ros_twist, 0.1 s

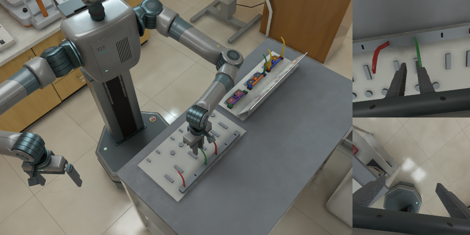R 503 -470 265, 0 1 -100, -64 -77 0, 128. L 618 73 66, 0 0 -100, 17 -99 0, 24. Base. Camera 1179 -359 1316, -50 30 -81, 59 80 -7

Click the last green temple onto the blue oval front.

right_twist: {linear: {x: 0.000, y: 0.000, z: 0.000}, angular: {x: 0.00, y: 0.00, z: 0.00}}
right_gripper: {position: 0.128}
left_twist: {linear: {x: 0.006, y: -0.007, z: -0.010}, angular: {x: 0.00, y: 0.00, z: 0.00}}
left_gripper: {position: 0.024}
cmd_vel: {linear: {x: 0.000, y: 0.000}, angular: {z: 0.00}}
